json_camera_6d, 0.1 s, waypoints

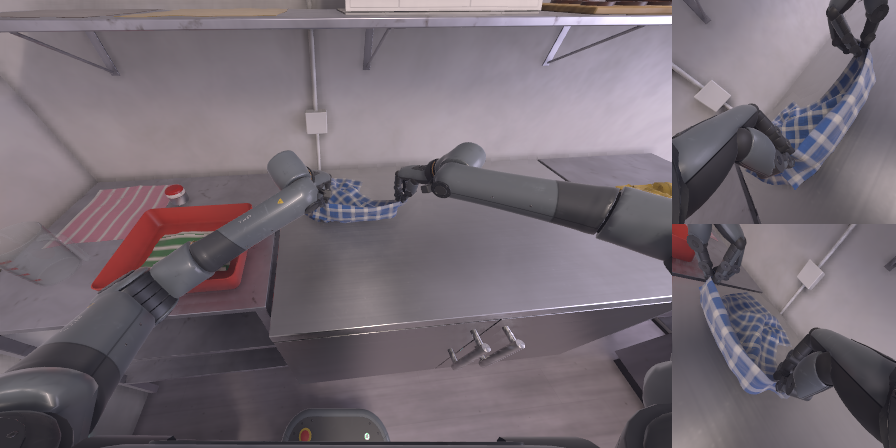R 201 -85 698, -7 60 79, -54 -69 48, 0, tips 13 38 124, 24 49 124, 6 52 124, -13 48 121. L -40 -72 688, 5 59 80, -37 76 -54, 0, tips 16 -37 124, 24 -49 125, 6 -50 125, -13 -47 121. Base. Head 0 46. Camera 561, 0 -70 -72
{"right": {"position": [0.201, -0.085, 0.698], "rotation": [-0.842, 0.393, -0.370, -0.535, -0.694, 0.481], "gripper": 0.000, "thumb": [0.013, 0.038, 0.124], "index": [0.024, 0.049, 0.124], "middle": [0.006, 0.052, 0.124], "ring": [-0.013, 0.048, 0.121]}, "left": {"position": [-0.040, -0.072, 0.688], "rotation": [0.929, 0.271, -0.252, -0.368, 0.759, -0.537], "gripper": 0.000, "thumb": [0.016, -0.037, 0.124], "index": [0.024, -0.049, 0.125], "middle": [0.006, -0.050, 0.125], "ring": [-0.013, -0.047, 0.121]}, "base": [0.000, 0.000, 0.000], "head": [0.002, 0.800]}

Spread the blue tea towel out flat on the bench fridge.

{"right": {"position": [0.202, -0.092, 0.669], "rotation": [-0.869, 0.358, -0.341, -0.487, -0.739, 0.465], "gripper": 0.000, "thumb": [0.022, 0.075, 0.105], "index": [0.022, 0.030, 0.114], "middle": [0.006, 0.041, 0.119], "ring": [-0.013, 0.048, 0.121]}, "left": {"position": [-0.042, -0.086, 0.664], "rotation": [0.919, 0.287, -0.270, -0.388, 0.775, -0.499], "gripper": 0.000, "thumb": [0.022, -0.073, 0.105], "index": [0.022, -0.027, 0.113], "middle": [0.006, -0.040, 0.119], "ring": [-0.013, -0.048, 0.121]}, "base": [0.000, 0.000, 0.000], "head": [0.005, 0.799]}
